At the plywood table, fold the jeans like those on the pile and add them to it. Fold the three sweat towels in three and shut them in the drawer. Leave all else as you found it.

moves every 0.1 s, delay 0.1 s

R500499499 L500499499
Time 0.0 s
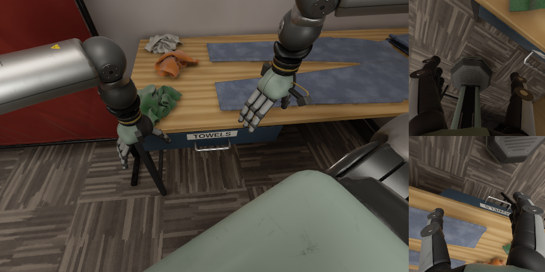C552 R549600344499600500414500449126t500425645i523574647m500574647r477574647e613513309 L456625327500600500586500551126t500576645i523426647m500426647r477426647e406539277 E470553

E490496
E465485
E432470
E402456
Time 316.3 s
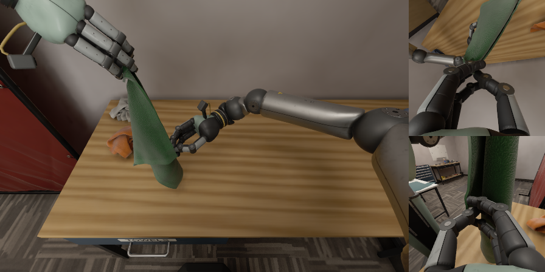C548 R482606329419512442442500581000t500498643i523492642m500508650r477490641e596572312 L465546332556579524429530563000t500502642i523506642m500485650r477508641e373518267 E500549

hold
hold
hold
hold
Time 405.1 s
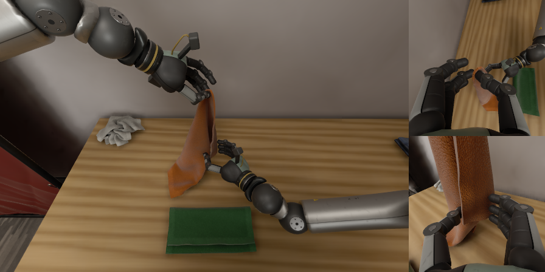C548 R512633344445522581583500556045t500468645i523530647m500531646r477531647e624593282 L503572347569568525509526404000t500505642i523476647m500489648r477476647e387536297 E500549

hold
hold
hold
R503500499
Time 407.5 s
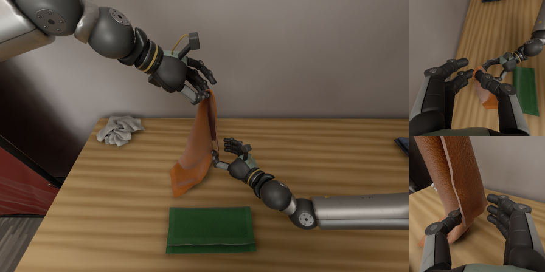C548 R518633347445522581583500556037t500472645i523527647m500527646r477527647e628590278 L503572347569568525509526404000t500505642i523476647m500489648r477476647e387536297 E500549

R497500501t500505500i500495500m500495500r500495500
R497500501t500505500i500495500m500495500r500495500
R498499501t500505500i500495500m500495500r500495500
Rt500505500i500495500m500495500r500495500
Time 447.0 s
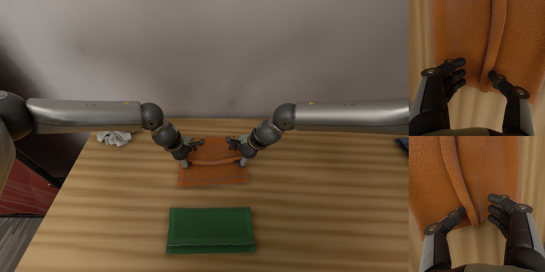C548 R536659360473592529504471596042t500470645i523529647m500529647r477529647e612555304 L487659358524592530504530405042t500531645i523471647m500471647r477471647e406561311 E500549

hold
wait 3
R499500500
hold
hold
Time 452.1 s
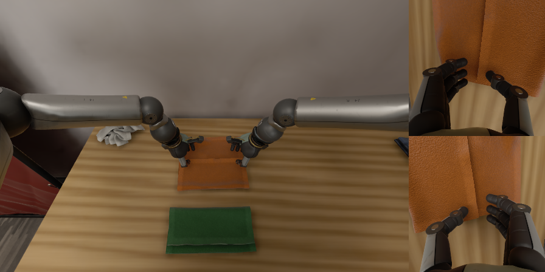C548 R538656359476594524503476597035t500474645i523526646m500526646r477526646e611552306 L485655358521594525506525403035t500527645i523474646m500474647r477475647e407559312 E500549

R498495527488501491500 L498495522488494507500
R498495526489501491500 L498496522488494507500
R498497525489500491500 L499497521488493507500
R498497526489500491500 L499497521489493507500
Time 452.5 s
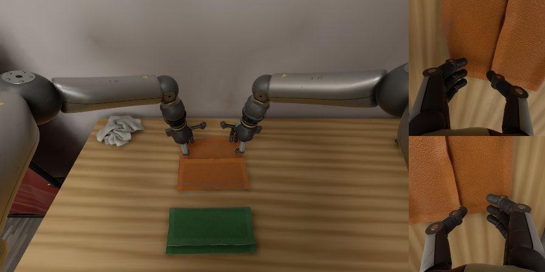C548 R537654370489599508501492600037t500472645i523526646m500527647r477527647e591548315 L484654366510599508513507401036t500528645i523474647m500474647r477473646e423555317 E500549

R498500526491501493500 L499501521491495505500
R498503525494501494500e429520506 L499504522493496504500e563508501
R499507522e439527500 L499507521
R500507520e451532497 L501508518
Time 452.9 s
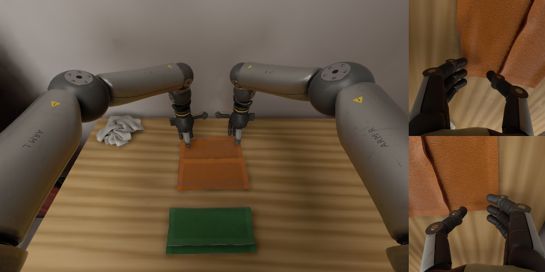C548 R537655380500600492502508600037t500472645i523526646m500527647r477527647e563553320 L484655376502600493521493403036t500528645i523474647m500474647r477473646e447557320 E500549

R501509511e466530496 L500510510
R499508505e480522495 L500509504
R501505500 L499506500
hold
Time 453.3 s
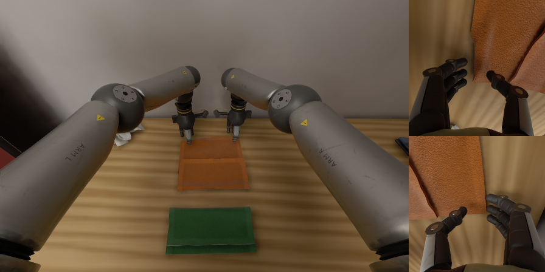C548 R536659387500600493502507600037t500472645i523526646m500527647r477527647e548564318 L484659382502600493522493403036t500528645i523474647m500474647r477473646e461563318 E500549

hold
hold
hold
hold
R501499496 L498499496
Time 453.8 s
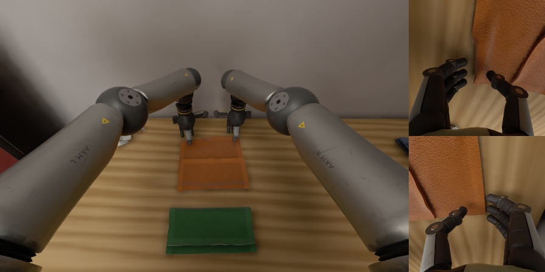C548 R536660387500600493502507600037t500472645i523526646m500527647r477527647e548564318 L484660383502600494522494403036t500528645i523474647m500474647r477473646e462564318 E500549

R501498495 L498498495
R501498495 L498498495
hold
hold
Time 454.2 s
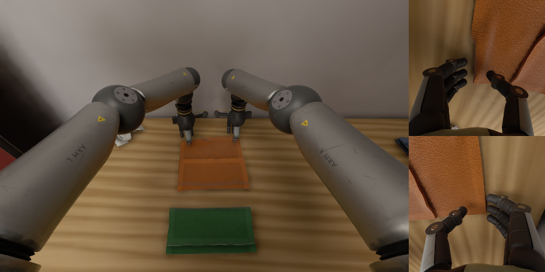C548 R536660387501600493502507600037t500472645i523526646m500527647r477527647e549564318 L484659382502600494522494403036t500528645i523474647m500474647r477473646e460563318 E500549

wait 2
Re491511497
Re488515496
Re489514495 L499500496
R500502496 L499502496
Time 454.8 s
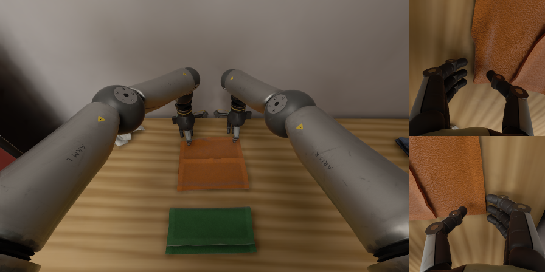C548 R536660387500600493502507600037t500472645i523526646m500527647r477527647e547567318 L484659382502600494522494403036t500528645i523474647m500474647r477473646e460563318 E500549

R499504497 L499504495
R500505497e501503500 L498505495
R500505498e503500501 L498505495
R500505497e502501500 L499505495
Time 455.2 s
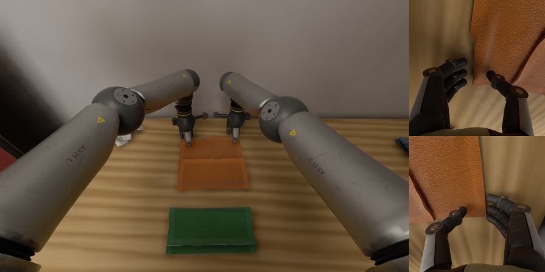C548 R536662387501600493502507600037t500472645i523526646m500527647r477527647e545569317 L483661382502600494522494403036t500528645i523474647m500474647r477473646e459564318 E500549

R500504496e501502500 L499504495
Re500504499
hold
hold
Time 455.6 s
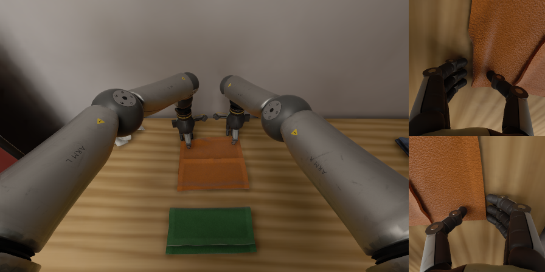C548 R536664387501600493502507600037t500472645i523526646m500527647r477527647e546569317 L483664381502600494522494403036t500528645i523474647m500474647r477473646e459565318 E500549

L499499497
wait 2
R500499496
R500500496 L499501496
R500500496 L499502496
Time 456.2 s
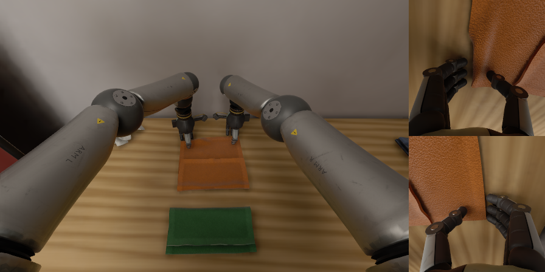C548 R536664387500600493502507600037t500472645i523526646m500527647r477527647e546569317 L483664381502600494522494403036t500528645i523474647m500474647r477473646e459565318 E500549

R500500496 L499503497
hold
Li500499500m500499500
hold
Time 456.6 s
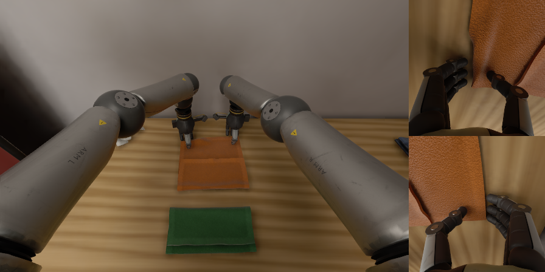C548 R536664388500600493502507600037t500472645i523526646m500527646r477527647e546569318 L483664382501600494522494403036t500528645i523475646m500475646r477474646e460566318 E500549

Lm500498501
Rt500501500 Lr500499501
R501500496t500504500i500497500m500496500r500496500 L500502495t500496500i500503501m500503501r500503501
R500500495t500505500i500496500m500495500r500495500 L500502494t500495500i500504501m500504501r500504501
R500500494t500505500r500495500 L500503493t500495500m500505500r500505500
R501500493t500505500i500496500m500495500r500495500 L500503493t500495500i500506500m500506500r500506500
R501500493t500505500i500496500m500495500r500495500 L500502492t500495500i500506500m500506500r500506500
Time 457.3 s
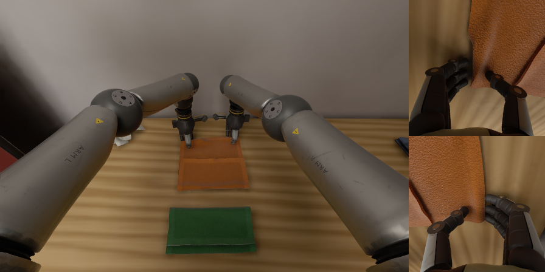C548 R535664387500600493502507600029t500476645i523524646m500523646r477523647e547568318 L483664381501600495522495403030t500525645i523477647m500477647r477477647e458566318 E500549

R501501494t500505500i500496500r500495500 L500502492t500495500i500506500m500505500r500505500
R501501494t500505500i500496500m500495500r500495500 L500502493t500495500i500506500m500506500r500505500
R500500493t500505500i500496501m500496500r500495500 L500502494t500495500i500506500m500506500r500505500
R500500494t500505500i500496501m500496500r500495500 L500502494t500495500i500506500m500505500r500505500
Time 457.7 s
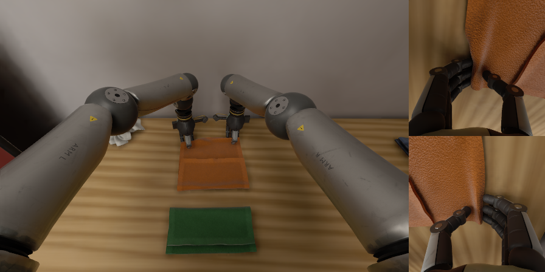C548 R536664386500600493502507600020t500481645i523520646m500518646r477517647e549567318 L484664380502600494522494403018t500519645i523483647m500483647r477482647e456565319 E500549

R501501494t500505500i500496500m500495500r500495500 L500502494t500495500i500506500m500506500r500505500
R501501494t500505500i500495500r500495500 L499502495t500496500i500506500m500506500r500505500
R501501494t500505500i500495500m500495500r500495500 L499502495t500496500i500506500m500506500r500505500
Rt500505500i500495500m500495500r500495500 L500502495t500495500i500506500m500506500r500505500
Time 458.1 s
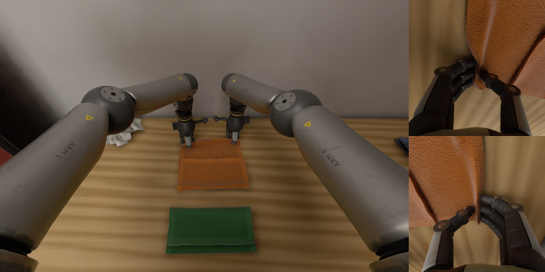C548 R535664385500600493502507600009t500486645i523515646m500513646r477512647e551566319 L484664379502600494522494403008t500514645i523490647m500488647r477488647e454564319 E500549

R501501496t500505500i500495500m500495500r500495500 Li500506499m500507499r500506500
Rt500501500i500495500m500494500r500494500 L499503497t500495500i500507499m500508499r500506500
R501501497i500495500m500493499r500494499 Lt500500499m500503499r500506500
Ri500495500m500492499r500494499 Lt500500499r500507499
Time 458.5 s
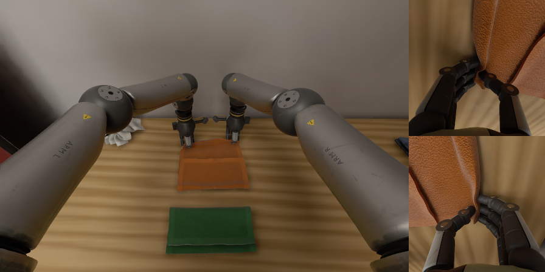C548 R535664384500600493502507600005t500488646i523510647m500511648r477506647e552565319 L484664378502600494522494403004t500513646i523496647m500491648r477493647e453564319 E500549

Ri500495500m500492499 Lt500492497i500503498m500507497r500504498
Ri500494500m500497499r500497500 Lt500484494i500506497m500511496r500507496
Ri500494499 L500502496t500477489i500510495m500515494r500510494
Rt500508497i500497498m500493497r500498499 Lt500477489i500510495
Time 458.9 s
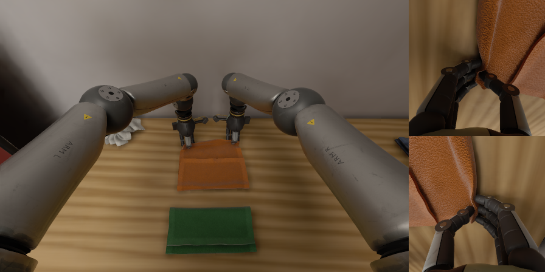C548 R535664384500600493502507600004t500486646i523505647m500508648r477502647e552565319 L484664378502600494522494403003t500513645i523499646m500492648r477497647e453564319 E500549

Rt500516493i500494497m500488496r500494497
Rt500523489i500491495m500485494r500490495
Rt500523488i500491495m500485493r500491495
R501497496 L499498498
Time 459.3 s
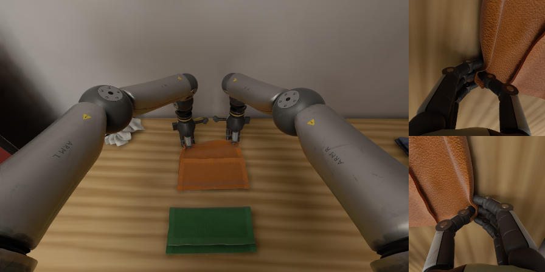C548 R535664384500600493502507600001t500489645i523501645m500508648r477497645e552565319 L484664378502600494522494403002t500511645i523501645m500491648r477499645e453564319 E500549

R501491495m500484493 L499493497
R501487494 L499489495
R500485492 L499487494
R500485490 L499487493
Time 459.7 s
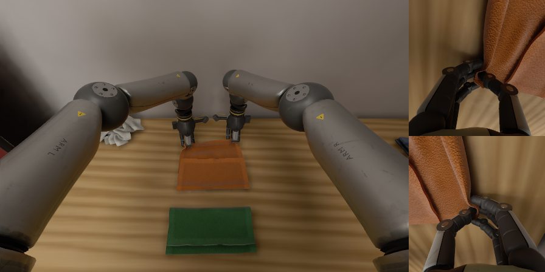C548 R535661383500600493502507600000t500491645i523498644m500509648r477493642e555562319 L484662377502600494522494403002t500510645i523501645m500491648r477503643e451562319 E500549

R500486490 L500488492
R500488490 L500489492
R501487491 L500489492
R500491493 L499491494
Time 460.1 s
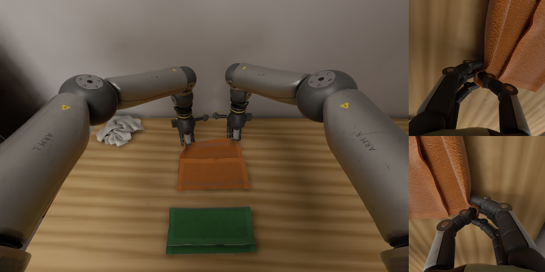C548 R535656380501600493502507600000t500491645i523498644m500509648r477493642e563556320 L484657375502600494522494403002t500510645i523501645m500491648r477503643e446558320 E500549

Ri500496498
R500499497
hold
hold
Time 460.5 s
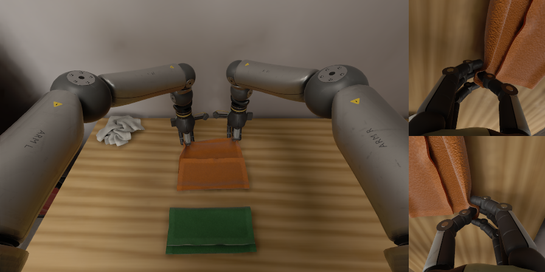C548 R535654379501600493502507600000t500491645i523498643m500509648r477493642e565554320 L484654374502600494522494403002t500510645i523502645m500491648r477503643e444557320 E500549

hold
L500500498
R500499499 L500500499
hold
hold
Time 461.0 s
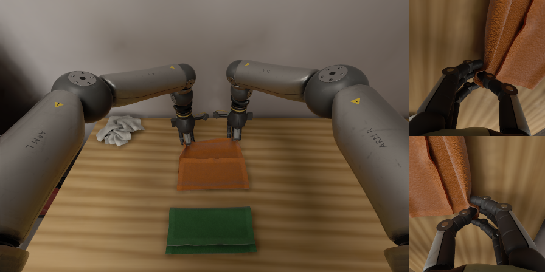C548 R535653379500600493502507600000t500491645i523498643m500509648r477493642e565554320 L484655374502600494522494403002t500510645i523502645m500491648r477503643e445557320 E500549

R501495492501500501500 L500496494501501499500
R501490486502500502500 L500491489502503499500
R502485479504500503500 L500486483504504498500
R502483472505500504500 L500484477505505497500
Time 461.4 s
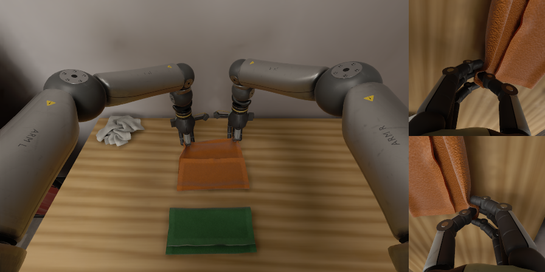C548 R535652376499600495502505600000t500491644i523497643m500509648r477493642e571552319 L485653372502600495520495402002t500510645i523502645m500491648r477503643e440556319 E500549

R502484469508499505500 L499486474507506496500m500516493
R502489467510499506500 L499489473510506496500e459493492
R502495467511499506500 L500494473512505495500e463495490
R502501466511500505500 L500499472512505495500e465502489
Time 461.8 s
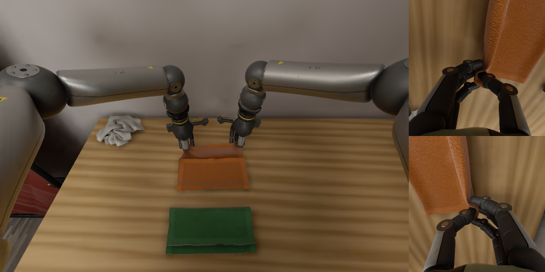C548 R536645364492599507501493600000t500491644i523498644m500509648r477493642e594548313 L485648362507599507511506401002t500510645i523502645m500490648r477503643e422552317 E500549

R501507467512500505500 L499505472513505496500e471508490
R501512468513499505500 L499510473513504496500e474511490
R502515469512499504500 L499513473513503496500e478513490
R502518471511500504500 L499515475512502496500
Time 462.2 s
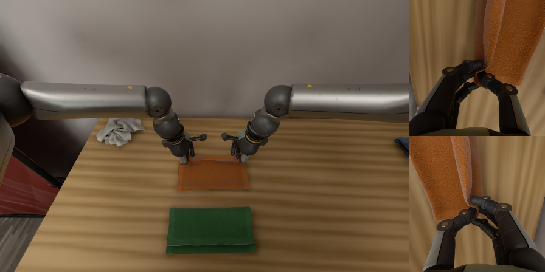C548 R536648351484595526502474597000t500492644i523498644m500509648r477493642e611551305 L485650351515595526506525403002t500509644i523501645m500490648r477503643e409554312 E500549

R502518476510500504500 L499515480510502497500
R502517480508500503500 L499514484508501498500
R501513486505500502500e508510493 L499511488506500498500
R501510490504500501500 L498508491504501499500
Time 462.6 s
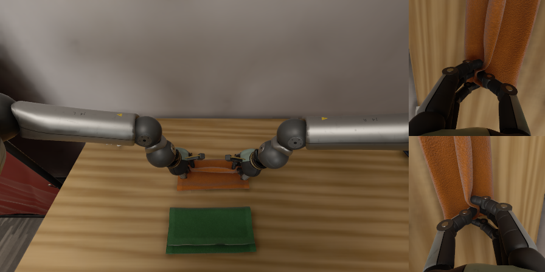C548 R537655341479589540504460592000t500492644i523498644m500510648r477492642e619559299 L485656342520590540505540408002t500509644i523501645m500490648r477503643e402561309 E500549

R501505495 L498504495
L499501498501500500500
R501501499
hold
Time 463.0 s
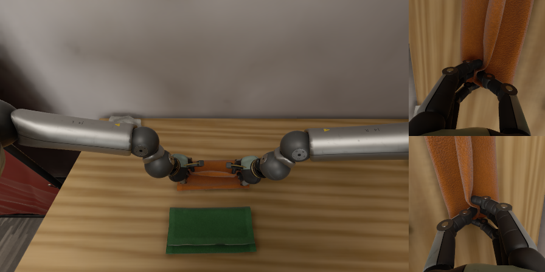C548 R537657338478588543505457590000t500492644i523498644m500510648r477492642e621560298 L485657340521588543505543410002t500509644i523501645m500490648r477503643e401563308 E500549

hold
R500499496t500516491i500497499m500485494r500501501 L499500496t500483491i500506497m500515494r500501500
R500498492t500502497i500511502m500498497r500515504 L499499492t500498497i500492500m500502497r500488503
R500498491t500481501i500527503m500517499r500527505 L499498491499500500500t500518501i500474502m500484499r500472504
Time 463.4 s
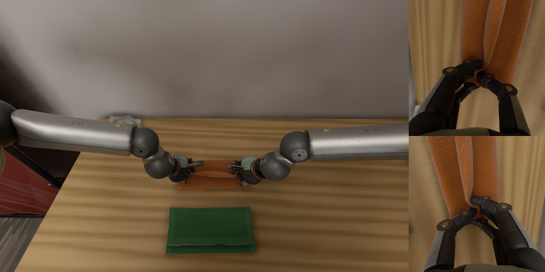C548 R537657338479588543505457590000t500492644i523498644m500510648r477493642e621560297 L485657339521588543505543410002t500509644i523501646m500489648r477503643e401563308 E500549

R500498491499500500500t500471501i500531502m500524498r500538504 L499497491t500528501i500471501m500477498r500468503
R500497491498499501500t500470501i500524501m500525499r500534502 L500497492498501499500t500529501i500476501m500478499r500475501
R500496492497499501500t500482500i500517500m500515499 L499497492497501499500t500518500i500482500m500485499r500483500e498495499
R500495493497500501500m500506500r500510500 L499495493497501499500m500493500
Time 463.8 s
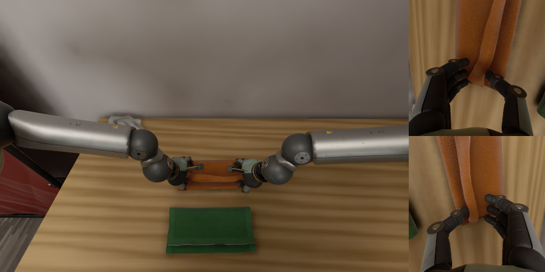C548 R537657334478588541504459591042t500470645i523526647m500530647r477526647e622560296 L485657335522588541505541409041t500530645i523475647m500471647r477474647e400563308 E500549

R500494493497500500500 L499494493497501499500t500502500m500498500
R500493494497499500500 L499493495497500500500
R501492496497499501500 L499492496497500500500
R501492498497500501500 L500491497497501499500
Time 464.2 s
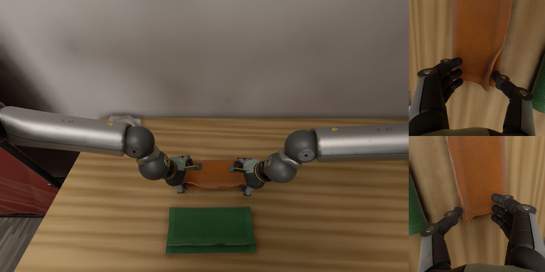C548 R537654331477590537504463593056t500462645i523535647m500536647r477536647e623558296 L485654333523590537505537407055t500537645i523465647m500464647r477465647e399560307 E500549

R501491498497500500500 L499491498497501499500
R501490498497499500500 L498491498497500500500
R501490498497499501500 L498491498497500500500
R501491498497500501500 L499490498497501499500
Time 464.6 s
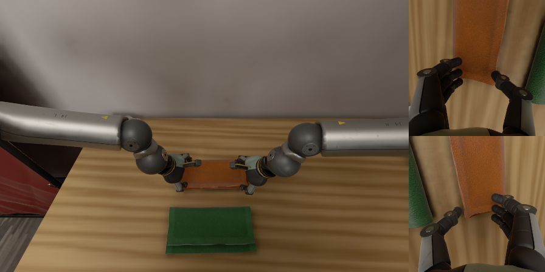C548 R538650331476591533504467594056t500462645i523535647m500536647r477536647e624556295 L484650332524591533504533406055t500537645i523464647m500464647r477465647e398558307 E500549

R501491498497500500500 L499491498497501499500
L499495498
L499498499
hold
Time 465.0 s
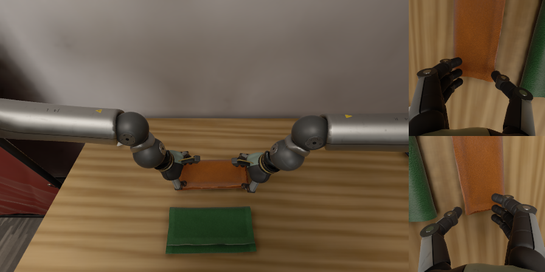C548 R538647330475592529504471596056t500462645i523535647m500536647r477536647e625553294 L484647331525592529504529404055t500537645i523464647m500464647r477465647e396556306 E500549

hold
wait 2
R499499500 L500499500
R498499500e497497503
hold
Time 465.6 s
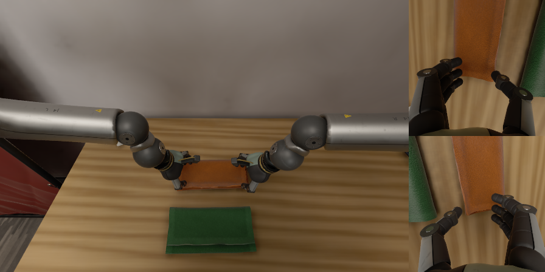C548 R538647330475592529504471596056t500462645i523535647m500536647r477536647e624554294 L484647332525592529504529404055t500537645i523464647m500464647r477465647e396556306 E500549

L500500499
hold
hold
R502492499499499503500t500503500i500496500m500496500r500496500 L497493504500500501500t500496500i500504500m500504500r500504500
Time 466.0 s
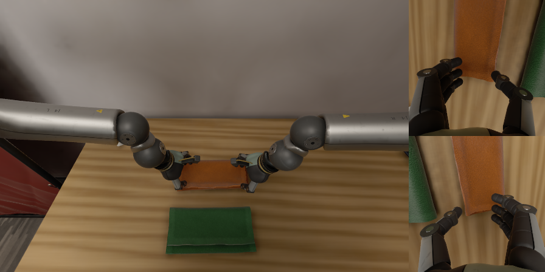C548 R538648330475592529504471596056t500462645i523535647m500536647r477536647e624553295 L484648332525592529504529404055t500537645i523464647m500464647r477465647e396556306 E500549

R504484499498499507500t500505500i500495500m500495500r500494500 L494487509500499502500t500495500i500505500m500505500r500505500
R506475499498498511500m500495500 L490481514500499503500t500495500i500505500m500505500r500505500
R507470499497497514500t500503500i500498500m500498500r500498500 L486478519500500505500t500495500i500506500m500505500r500505500
R506472498497497514500t500510498i500495499m500495499r500495499 L480480525501502507500t500496499i500502499m500502499r500502499e499480498
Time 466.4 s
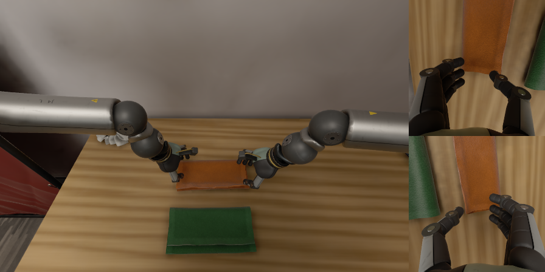C548 R540640330463589526505474597048t500466645i523531647m500532647r477531647e631552287 L481642337522593529503529404047t500533645i523469647m500469647r477469647e396552306 E500549

R505478498497498514500t500501500i500499500m500499500r500499500 L475486530501504508500t500489498i500506499m500505499r500506499
R503482498497498513500 L472490533501505508500t500499500i500501500m500501500r500501500
R503486498497498512500t500498501 L472493532502506508500t500493499i500505500m500504500r500504500
R503486498498498511500r500501500 L471495532502506508500t500503500i500499500m500500501r500499500
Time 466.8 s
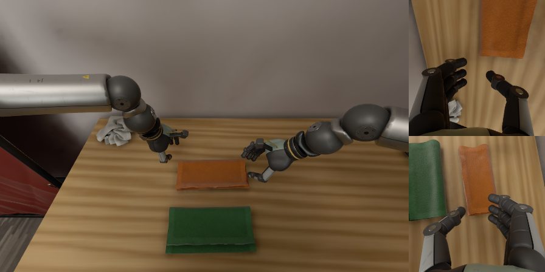C548 R541630330445581520506480598044t500469645i523530647m500530647r477530647e639553273 L469636351513595529494530405037t500527644i523473647m500472646r477473646e395545305 E500549

R503486497498498511500 L472495532502506508500t500502500r500499500e503493501
R503486497497498512500 L472495532502506508500e505491502
R503486497497498512500 L472496531502506508500t500502501
R502485497498498512500 L472498531502506508500
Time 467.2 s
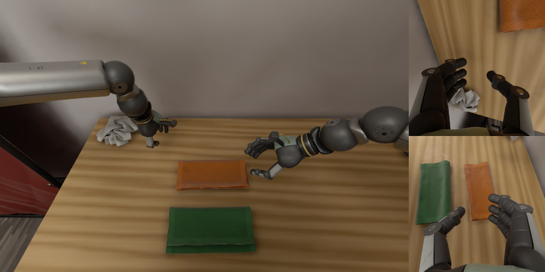C548 R543624329431571515506485599044t500468645i523530647m500530647r477530647e643554265 L457634365504595531481531407038t500528644i523472646m500472647r477473646e396542304 E500549

R501484497498498513500 L473500530501507508500
R501482496498498514500 L474503529501508507500
R501482496498498515500 L475505528501508507500
R501481496498498515500 L475506527501508507500
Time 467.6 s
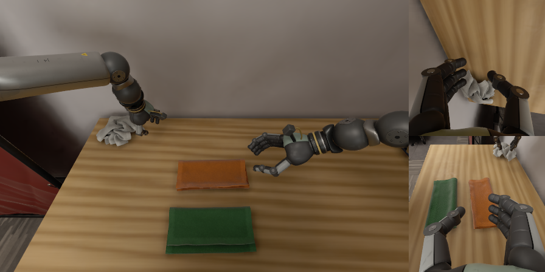C548 R544616327418556511506489599044t500468645i523530647m500530647r477530647e646556258 L445635379497595532467529410039t500530645i523472646m500472647r477473646e398542306 E500549

R501481496498498515500 L476507526501508507500e511503507
R501484497498498513500 L479506522501507506500e512500507
R500487497499498511500 L482505519501506505500
R500490497499499509500 L486503514501504503500
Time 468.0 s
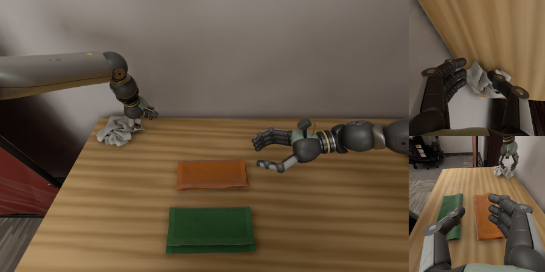C548 R544609326408538507505493600044t500468645i523530647m500530647r477530647e647557253 L435638390492594533454526415039t500530645i523472646m500472647r477473646e402543309 E500549

R499492498499499506500 L490503509501503503500
R499495498500499503500 L495501504
R499498498500500501500
L499499499
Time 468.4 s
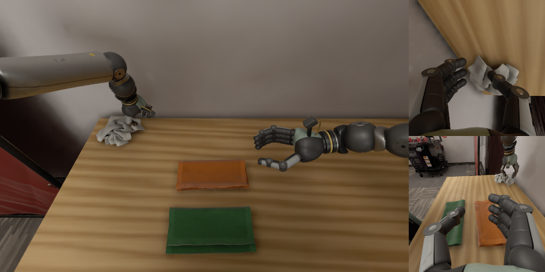C548 R544606326405531505504494600044t500468645i523530647m500530647r477530647e647558252 L432639394490593534450525417039t500530645i523472646m500472647r477473646e404544310 E500549

R499499499
hold
hold
L499500499499504501500t500496500i500503500m500504500r500503500
L499500499499508502500t500497499i500501500m500502499r500501500
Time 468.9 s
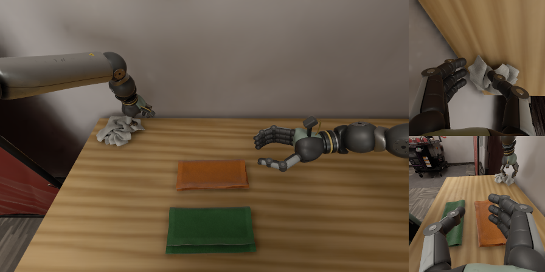C548 R544606326405531506504494600044t500468645i523530647m500530647r477530647e647558252 L432639394490593534449525417039t500529645i523472646m500472647r477473646e404544310 E500549

L499499500498512504500t500490497i500505499m500506498r500505499
L498499499498515505500t500498500i500502500m500502500r500502500
L499500499498516505500t500496499i500502500m500502500r500502500
L499500500498517506500t500490497i500505499m500505499r500505499
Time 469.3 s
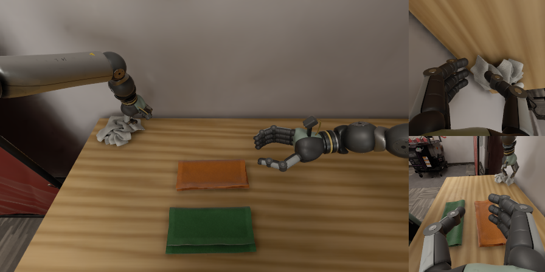C548 R544606326405531506504494600044t500468645i523530647m500530647r477530647e647558252 L431640394491594533433518428029t500524644i523476646m500477646r477476646e405543310 E500549

L499499500497517506500t500502501i500500501m500499501r500500501
L499500500497517505500m500498501
L498500500498517505500i500498501m500497501r500498501
L498500499498517506500
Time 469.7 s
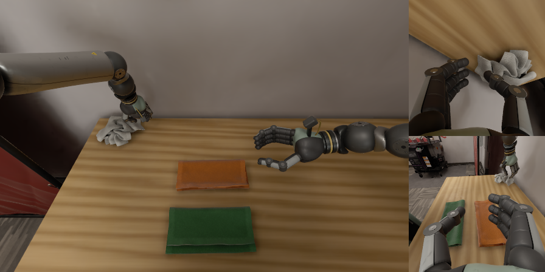C548 R544606326405531506504494600044t500468645i523530647m500530647r477530647e647558252 L431640395491594532415509448029t500523644i523476647m500477647r477477647e406541311 E500549

L499500500498516506500
L498500500498516506500e505503503
L498500500497517505500
L498501500497517505500
